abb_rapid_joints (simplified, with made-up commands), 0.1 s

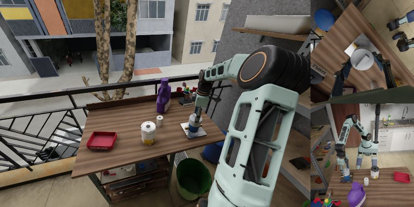R joints 36 36 27 89 -17 60 -77, 546 -159 114, 0 0 -100, -95 30 0, 75. Torso joints 233. Base. Camera 7 130 642, 80 -5 -60, -6 -100 0
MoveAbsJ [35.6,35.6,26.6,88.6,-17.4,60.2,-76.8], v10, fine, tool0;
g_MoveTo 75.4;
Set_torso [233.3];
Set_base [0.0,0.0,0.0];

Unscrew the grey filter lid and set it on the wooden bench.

MoveAbsJ [40.5,37.0,33.4,89.0,-21.7,60.6,-101.5], v300, fine, tool0;
g_MoveTo 66.5;
Set_base [-0.1,-0.1,0.0];
